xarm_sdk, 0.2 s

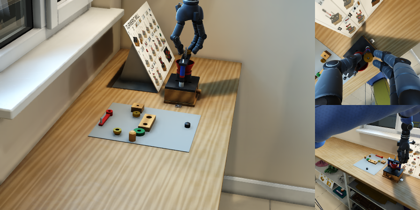R 771 -327 190, -1 0 -100, -64 -77 1, 32, tips 0 -28 177, 15 26 178, -15 26 178. Base. Camera 261 1483 814, 29 -86 -42, -94 -35 6
arm.set_servo_cartesian([771.1, -326.7, 190.0, 179.7, 0.1, -39.4])
arm.set_gripper_position(176)
arm.move_thumb(0.0, -27.8, 176.9)
arm.move_index(15.2, 26.2, 177.9)
arm.move_middle(-15.2, 26.4, 178.0)
base.move(0.0, 0.0, 0.0)

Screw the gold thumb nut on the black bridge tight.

arm.set_servo_cartesian([771.1, -326.0, 189.6, 179.6, 0.2, -39.1])
arm.set_gripper_position(168)
arm.move_thumb(0.0, -25.8, 176.9)
arm.move_index(15.2, 26.1, 177.2)
arm.move_middle(-15.2, 25.4, 178.0)
